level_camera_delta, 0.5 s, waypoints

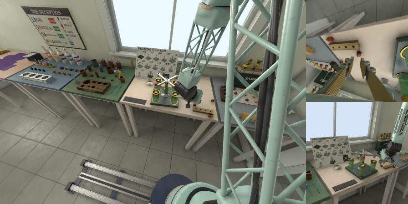R 338 598 542, 51 75 42, -78 20 59, 29. Base. Camera 660, 0 75 66, 100 0 0

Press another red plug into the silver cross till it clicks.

R500526499500500500471 B500500500
